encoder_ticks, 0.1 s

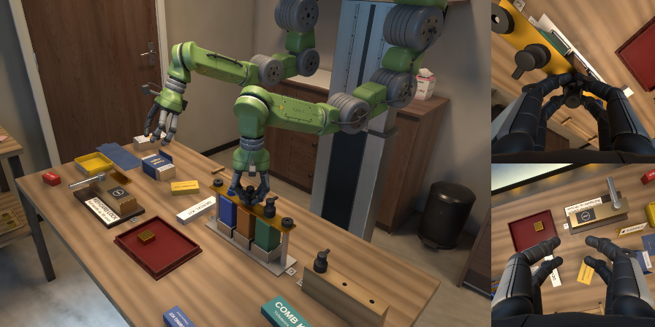R joints 8 -15 89 38 31 -99 127, 621 -274 1061, 46 -6 -88, -24 -97 -6, 37, tips 18 -26 146, 18 26 146, -18 26 146, -18 -26 146. L joints -16 9 51 48 54 -139 -156, 554 59 978, 0 0 -100, 70 -72 0, 2, tips 19 8 145, 18 -10 146, -18 -10 145, -18 9 145. Torso joints 801. Base. Camera 1131 599 1496, -63 -62 -47, -71 71 3
2141,1873,3056,2475,2398,918,3492,37,18,-26,146,18,26,146,-18,26,146,-18,-26,146,1864,2155,2625,2600,2659,462,273,2,19,8,145,18,-10,146,-18,-10,145,-18,9,145,801,0,0,2048

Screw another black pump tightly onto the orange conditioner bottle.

2141,1872,3056,2475,2398,918,3492,37,18,-26,146,18,27,146,-18,26,146,-18,-26,146,1862,2153,2621,2611,2656,459,238,0,18,1,142,19,4,140,-17,1,140,-17,-3,140,801,0,0,2048
